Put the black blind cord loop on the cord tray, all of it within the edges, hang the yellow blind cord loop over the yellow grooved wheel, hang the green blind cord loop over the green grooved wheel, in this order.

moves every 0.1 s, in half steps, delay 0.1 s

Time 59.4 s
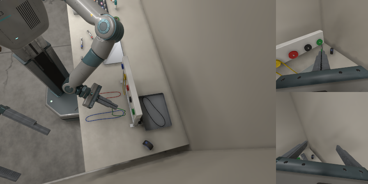C567 R439622253584539462451525417128e384537340 L492710313586542470468499405002e481630379

L519438458498516493500
L511462476499510496500
hold
L503492499
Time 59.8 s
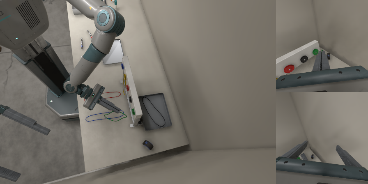C567 R438622253584539462451525417128e384537340 L495701306584539463459500409002e481621380

hold
hold
hold
hold
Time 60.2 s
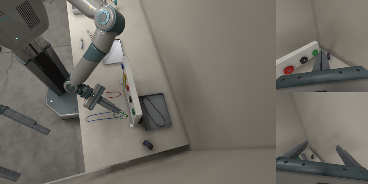C567 R438622253584539462451525417128e384537340 L495701305584539462459500409002e481620380

hold
L498500506
hold
hold
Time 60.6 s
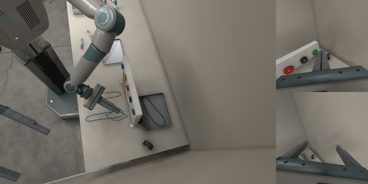C567 R438622253584539462451525417128e384537340 L495701306584539462459500409002e481620380

hold
hold
hold
hold
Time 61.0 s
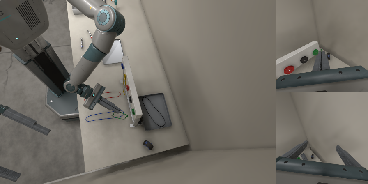C567 R438622253584539462451525417128e384537340 L495701306584539462459500409002e482620380

hold
hold
hold
hold
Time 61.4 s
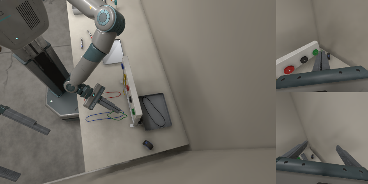C567 R438622253584539462451525417128e384537340 L495701306584539462459500409002e482620380

hold
hold
hold
L515498505
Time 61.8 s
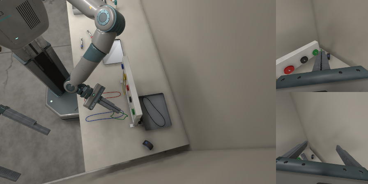C567 R438622253584539462451525417128e384537340 L495701306584539462459500409002e482620380

L530498511
L553498519e524494528
L564500528e529490536
L567502537
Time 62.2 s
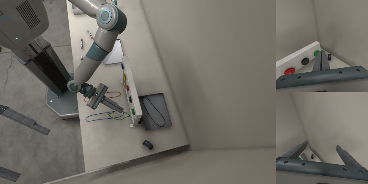C567 R438622253584539462451525417128e384536340 L500701307584539462459500409002e483620383

L560508545
L540516548
L520526545
L505540540
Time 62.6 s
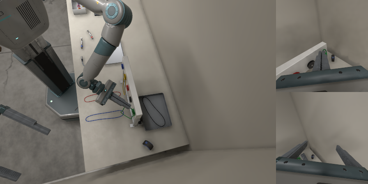C567 R439622253584539462451525417128e384537340 L509703314584539462459500409002e489619389

L495548530e504534501
L493556519
L495560507500498500500
L498562499501488503500
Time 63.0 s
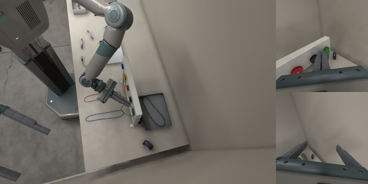C567 R439622253584539462451525417128e384537340 L509710318584539462459500409002e490624391

L503562492501478504500
L506558489502468507500
L507552488501462509500
L513542488502468507500e463550461
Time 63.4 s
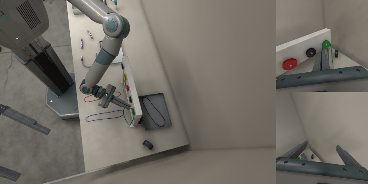C567 R439622253584539462451525417128e384537341 L510720316587541473470500405002e487633387

L517532489501478504500e475536476
L517518495
hold
L504502501
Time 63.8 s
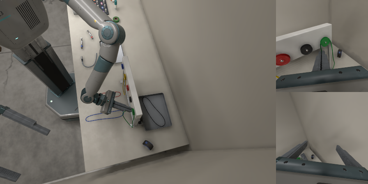C567 R438622253584539462451525417128e384536340 L513726315589543484482500402002e483640382

hold
hold
hold
hold
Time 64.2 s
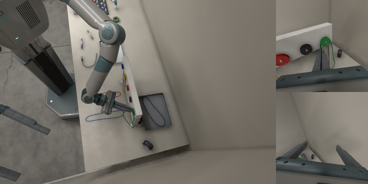C567 R438622253584539462451525417128e384536340 L513726315589544484482500402002e483641382

hold
hold
hold
L497498501
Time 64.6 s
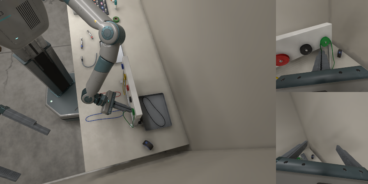C567 R438622253584539462451525417128e384536340 L513726314589544484482500402002e483641382

hold
hold
hold
hold
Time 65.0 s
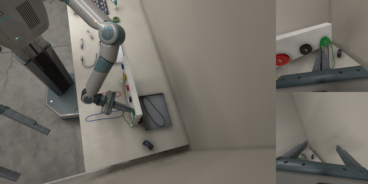C567 R438622253584539462451525417128e384536340 L513726314589544484482500402002e483641382

L499496504500500500516
hold
hold
L499498502
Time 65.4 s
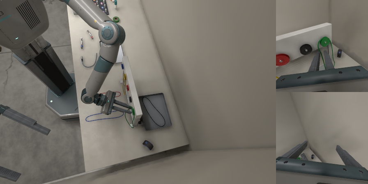C567 R438622253584539462451525417128e384536340 L513726314589544484482500402018e483640382

L492498504
L481498506
L461496507499498502500
L437494509499496502503
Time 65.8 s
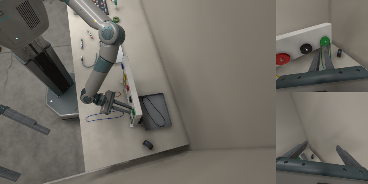C567 R439622253584539462451525417128e384536340 L511726315589544484482500402018e483641382

L420482503501488504516
L409468493500478506500
L409454482500470511511
L415450476500466513500e443492445
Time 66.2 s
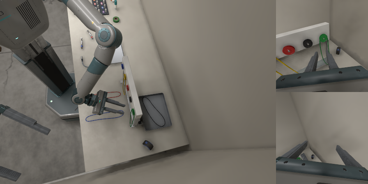C567 R439622253584539462451525417128e384536340 L500723314588546490489499401045e479641378

L430454477500470511505
L447464483499476508500
L464474489500484506500
hold
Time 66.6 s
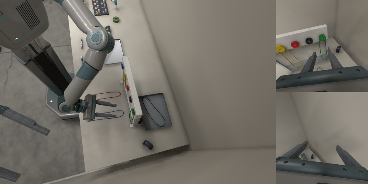C567 R438622252584539462451525417128e384537340 L489716310586551504505499400050e471640371

hold
hold
L499498504
hold
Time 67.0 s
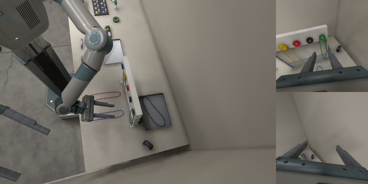C567 R439622253584539462451525417128e384537340 L487715310585552506508499400050e469639369

hold
hold
hold
hold
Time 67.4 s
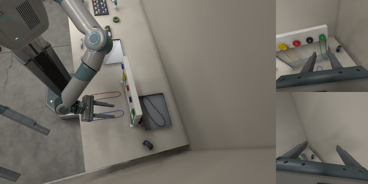C567 R438622253584539462451525417128e384537340 L487715310585552506508499400050e469639369

hold
hold
hold
hold
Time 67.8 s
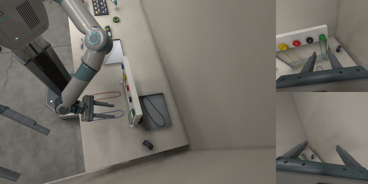C567 R438622253584539462451525417128e384537340 L487715310585552506508499400050e469639369

hold
hold
hold
hold
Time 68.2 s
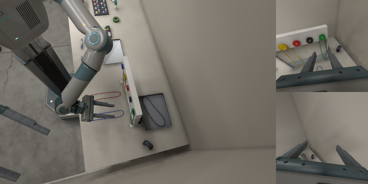C567 R438622253584539462451525417128e384537340 L487715310585552506508499400050e469639369

hold
hold
hold
hold
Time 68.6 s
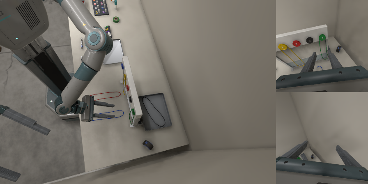C567 R438622253584539462451525417128e384537340 L487715310585552506508499400050e469639369

hold
hold
hold
hold
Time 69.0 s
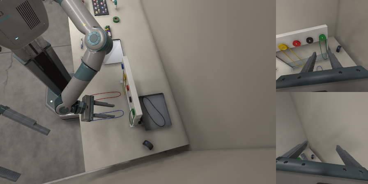C567 R438622253584539462451525417128e384537340 L487715310585552506508499400050e469639369

hold
hold
hold
hold
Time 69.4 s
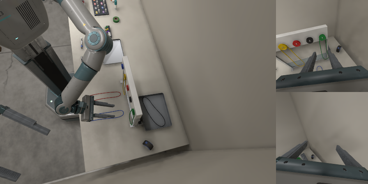C567 R438622253584539462451525417128e384537340 L487715310585552506508499400050e469639369

done
